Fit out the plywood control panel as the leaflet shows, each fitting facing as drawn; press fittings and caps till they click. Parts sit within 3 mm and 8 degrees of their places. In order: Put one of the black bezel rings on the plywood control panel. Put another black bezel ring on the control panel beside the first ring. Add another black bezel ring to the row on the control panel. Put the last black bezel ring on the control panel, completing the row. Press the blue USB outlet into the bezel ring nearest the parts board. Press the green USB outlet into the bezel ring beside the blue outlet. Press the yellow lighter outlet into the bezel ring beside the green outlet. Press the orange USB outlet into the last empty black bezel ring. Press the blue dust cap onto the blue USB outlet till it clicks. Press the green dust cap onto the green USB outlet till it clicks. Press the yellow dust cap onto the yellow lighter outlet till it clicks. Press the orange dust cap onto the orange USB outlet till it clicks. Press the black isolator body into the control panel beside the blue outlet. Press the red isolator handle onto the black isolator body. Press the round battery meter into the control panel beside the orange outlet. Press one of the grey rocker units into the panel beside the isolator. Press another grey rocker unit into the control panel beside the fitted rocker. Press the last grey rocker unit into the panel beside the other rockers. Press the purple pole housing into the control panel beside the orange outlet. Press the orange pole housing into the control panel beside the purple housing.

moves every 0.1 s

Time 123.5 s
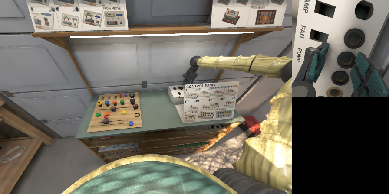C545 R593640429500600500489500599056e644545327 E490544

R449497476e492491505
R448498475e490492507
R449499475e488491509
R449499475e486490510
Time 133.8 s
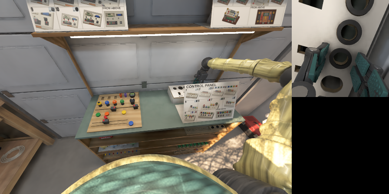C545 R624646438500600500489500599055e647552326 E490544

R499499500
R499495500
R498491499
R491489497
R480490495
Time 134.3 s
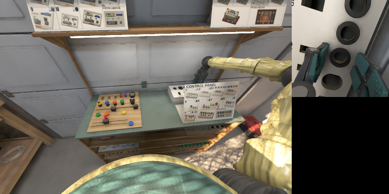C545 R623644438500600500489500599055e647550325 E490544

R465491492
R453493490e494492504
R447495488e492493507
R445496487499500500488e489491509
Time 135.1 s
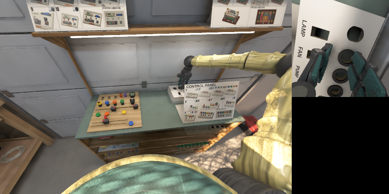C545 R580640429500600500489500599043e638542332 E490544

R444499487e480491515
R444499487e478491516
R444499488e475490517
R445499487e474491517
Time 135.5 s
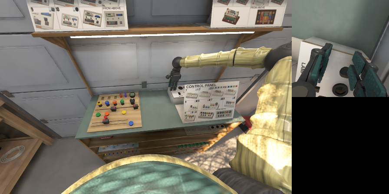C545 R556640424500600500489500599043e628538339 E490544

R445500487e472493518
R445500487e470493518
R444500487e468492518
R445500487e466493518
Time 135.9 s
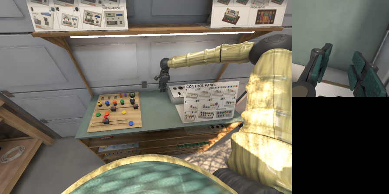C545 R532640419500600500489500599043e615534347 E490544

R445501488e466495517
R445501488e464496517
R445500487e462495516
R445501487e460496515
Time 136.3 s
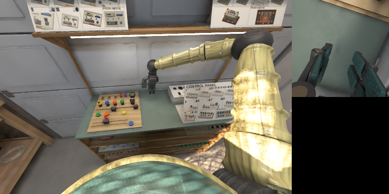C545 R512640415500600500489500599043e599532354 E490544

R444501487e459498514
R445501488e458500514
R445501488e457499512
R445502488e456500511
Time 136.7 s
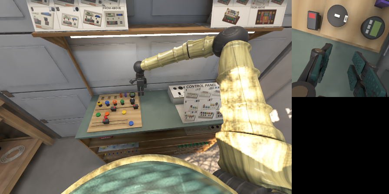C545 R488640410500600500489500599043e581530360 E490544

R445502487500499500500e455502510
R445502487e456502508
R445502487e455502506
R445503488e454505505
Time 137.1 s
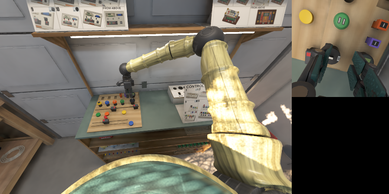C545 R461642404501600500489500599043e561531364 E490544

R445503487e454507504
R446503488e454507502
R446504488e453507500
R445505487e453510499
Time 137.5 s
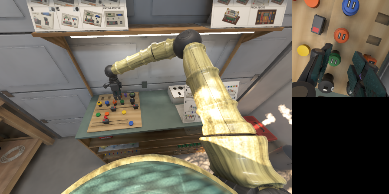C545 R437643399501600500489500599043e540534365 E490544

R447506488e454510497
R451506490e457512496
R462507491
R475507494500500501500
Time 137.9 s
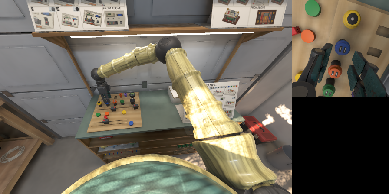C545 R416646395501600500488500599043e522540364 E490544

R488504498
R497502499
hold
hold
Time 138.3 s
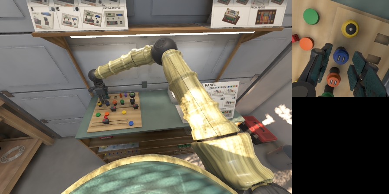C545 R413647394500600500488500599043e519541363 E490544

hold
hold
hold
R501500500
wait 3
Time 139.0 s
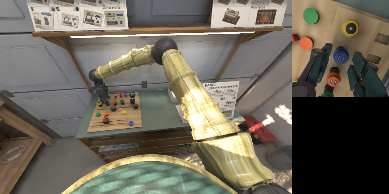C545 R413647394500600500488500599043e519541363 E490544

R501506501
R503512502
R502513502
R500509501
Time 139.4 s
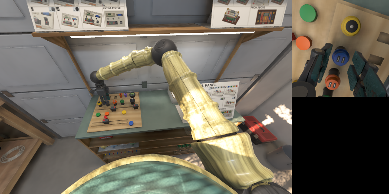C545 R414651395500600500488500599043e519543364 E490544

R500505500
hold
hold
R500499500500501500472
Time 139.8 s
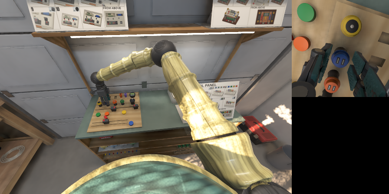C545 R414653395500600500488500599043e518543364 E490544

hold
hold
hold
R500499500
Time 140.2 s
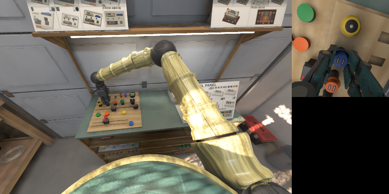C545 R414652395500600500489500599026e518543364 E490544

R500491500e503497500
R500482500e505492499
R503473500e507486498
R507468501e511482497
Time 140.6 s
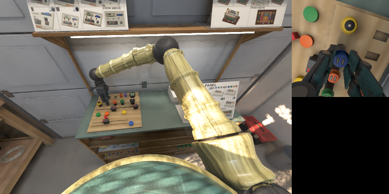C545 R415644395500600500489500599026e520540364 E490544

R519466504e523479498
R533469508e534479500
R544477511e542482501
R550487512e545488502
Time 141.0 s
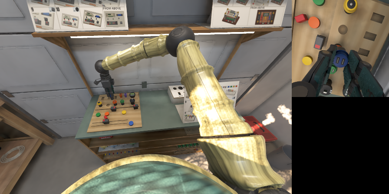C545 R427633398499600500489500599026e534531363 E490544

R552495512e547492501
R552498513e545494500
R552501513e544497499
R552501513e544498498
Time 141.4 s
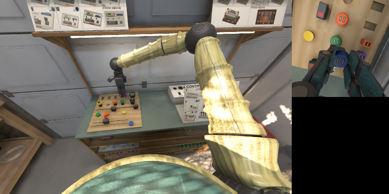C545 R453632404499600500489500599026e554528363 E490544

R553502512e544499497
R553502513e542500496
R552502513e542501494
R551502512e541502493
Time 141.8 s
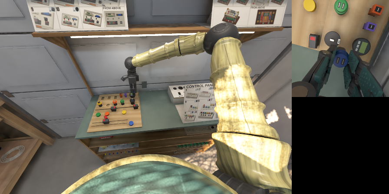C545 R476633409499600500489500599026e573528361 E490544

R551501512e541503492
R552501513e540502490
R552501513e539502489
R551500512e538503488
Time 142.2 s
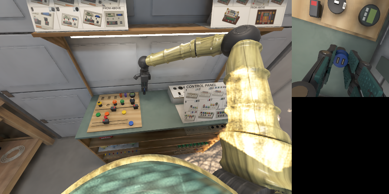C545 R498634414499600500489500599026e591529357 E490544

R551499512e537504487
R552499512e536505486
R552498513e536505485
R551498513501500499500e534505485
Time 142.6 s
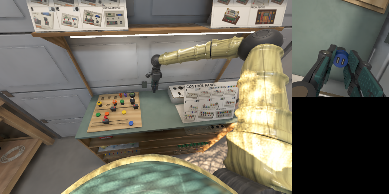C545 R521633419499600500489500599026e607531350 E490544

R552498512e532505484
R552498512e531505483
R552497513e529506484
R552496513e528507484
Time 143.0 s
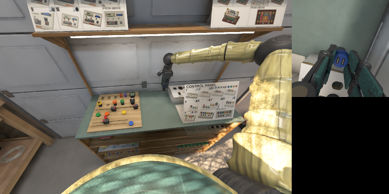C545 R544632425500600500489500599026e621534343 E490544

R551496512e526507484
R551496512e524507484
R551495512e522507485
R550496512e520507486
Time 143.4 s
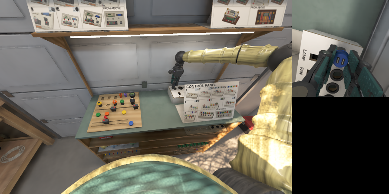C545 R567631430500600500489500599026e632538336 E490544

R548497512e518508487
R544500511
R532504508
R519506504
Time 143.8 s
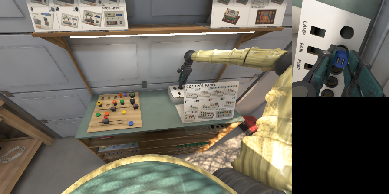C545 R583632433500600500489500599026e637541332 E490544

R507504502
hold
R499499499
R499499499
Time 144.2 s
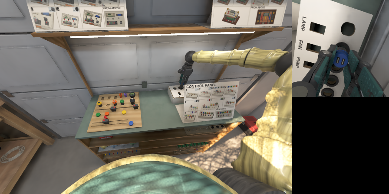C545 R585632434500600500489500599026e638541332 E490544

hold
hold
R498499500
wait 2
R499499499
hold
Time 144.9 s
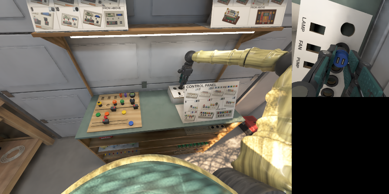C545 R584632434500600500489500599026e638541332 E490544

hold
R499500501
R499502502500501500500
R500504502
R500505501
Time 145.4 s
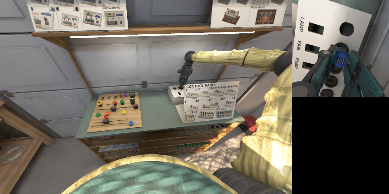C545 R584633434500600500490500600026e637541332 E490544

R499505500
R499505499
R499505499
R500505499
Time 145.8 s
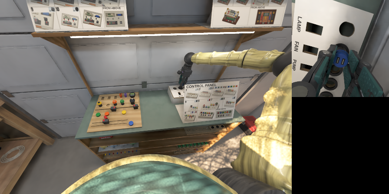C545 R584636434500600500490500600026e637542333 E490544

R500505500
R500506500
R499505500
R499505500
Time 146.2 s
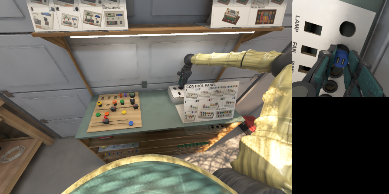C545 R584638434500600500490500600026e637543333 E490544

R499505500
R499505500
R500505500
R500505500
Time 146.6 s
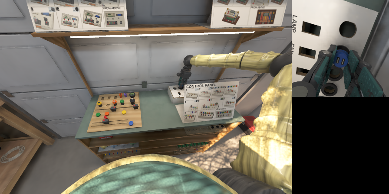C545 R584641434500600500490500600026e637543334 E490544

R499505500e502506500
R499505500e502506500
R500505500e501503500
R499505500
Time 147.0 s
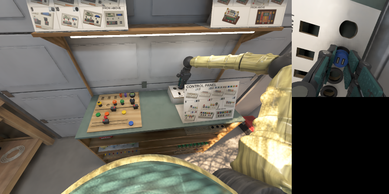C545 R584643434500600500490500600026e637545334 E490544

R499506500
R499506500
R499505500
R499508500
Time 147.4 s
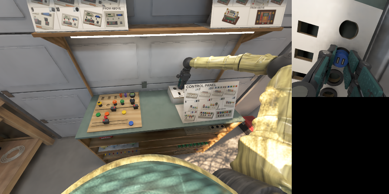C545 R584645435500600500490500600026e637546335 E490544

R499510500
R500513500
R500515500
R499501501
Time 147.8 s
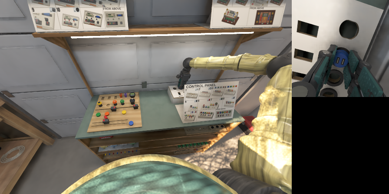C544 R584645435500600500490500600026e637546336 E490544

hold
hold
hold
hold
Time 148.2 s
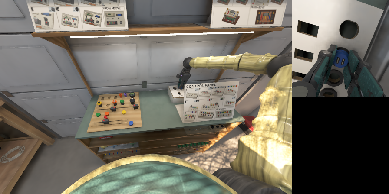C545 R584645435500600500490500600026e636545335 E490544

hold
R499500500
hold
hold
hold
R499499500
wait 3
R499499500500500500513
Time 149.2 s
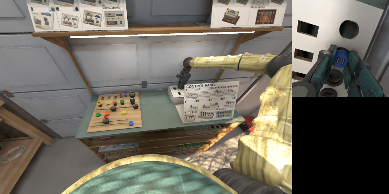C545 R584645434500600500490500600026e636545335 E490544

hold
hold
R500500499
hold
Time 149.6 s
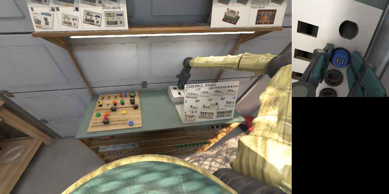C545 R584645434500600500490500600039e636545335 E490544

R500495500
R499488500
R491485497
R479487493
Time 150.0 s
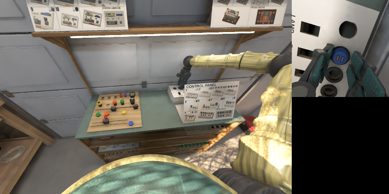C545 R583641434500600500490500600039e636543334 E490544

R464490490e491492505
R453493487500500500500e487493509
R447496485e482491512
R445498484500500500504e479490513
